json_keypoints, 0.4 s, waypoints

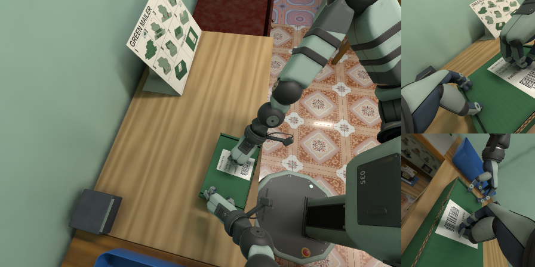R 419 -36 886, 10 0 -99, 40 92 4, 0, tips 13 31 104, 17 41 105, 3 41 105, -11 42 102. L 447 89 888, 1 -37 -93, -99 15 -8, 39, tips 12 -14 105, 20 -66 105, 5 -66 105, -8 -34 55. Base. Camera 450 150 1510, 18 -36 -92, -95 -29 -7
{"right": {"points": [407.0, -35.6, 1005.0, 415.4, -45.2, 885.3, 423.3, -26.9, 886.0], "thumb": [13.1, 31.1, 103.8], "index": [17.5, 41.2, 104.9], "middle": [2.9, 41.3, 105.1], "ring": [-10.8, 41.7, 102.4]}, "left": {"points": [445.8, 133.6, 999.2, 418.3, 93.8, 885.5, 476.7, 84.7, 890.0], "thumb": [12.4, -13.8, 104.7], "index": [19.5, -65.7, 105.4], "middle": [4.9, -65.6, 105.0], "ring": [-8.2, -33.7, 55.2]}, "base": [0.0, 0.0, 0.000]}

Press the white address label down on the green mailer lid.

{"right": {"points": [383.4, -12.7, 999.7, 391.8, -22.6, 880.0, 399.8, -4.3, 880.7], "thumb": [13.1, 39.1, 103.2], "index": [17.5, 39.6, 104.6], "middle": [3.4, 40.4, 104.7], "ring": [-10.8, 42.5, 102.4]}, "left": {"points": [446.6, 134.1, 993.2, 416.8, 95.0, 879.5, 477.2, 85.4, 883.5], "thumb": [11.3, -11.8, 104.8], "index": [19.5, -65.9, 105.4], "middle": [4.0, -65.6, 105.9], "ring": [-8.3, -34.0, 54.5]}, "base": [0.1, 0.0, 0.000]}
